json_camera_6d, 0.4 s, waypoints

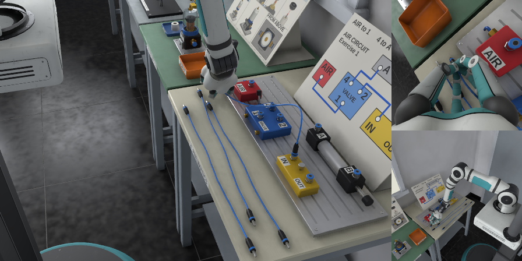R 69 -138 1306, 2 17 99, 19 97 -17, 0, tips 0 -2 146, 10 -4 144, 5 7 143, -8 11 145, -10 -3 144. Base. Camera 771, 0 -77 -64
{"arm": {"position": [0.069, -0.138, 1.306], "rotation": [0.981, -0.192, 0.016, 0.192, 0.966, -0.171], "gripper": 0.000, "thumb": [0.000, -0.002, 0.146], "index": [0.010, -0.004, 0.144], "middle": [0.005, 0.007, 0.143], "ring": [-0.008, 0.011, 0.145], "little": [-0.010, -0.003, 0.144]}, "base": [0.000, 0.000, 0.000]}

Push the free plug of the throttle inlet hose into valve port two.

{"arm": {"position": [0.067, -0.127, 1.315], "rotation": [0.993, -0.067, 0.095, 0.086, 0.974, -0.208], "gripper": 0.000, "thumb": [0.000, -0.009, 0.144], "index": [0.010, -0.003, 0.141], "middle": [0.006, 0.009, 0.141], "ring": [-0.006, 0.008, 0.141], "little": [-0.010, -0.004, 0.141]}, "base": [0.000, 0.000, 0.000]}
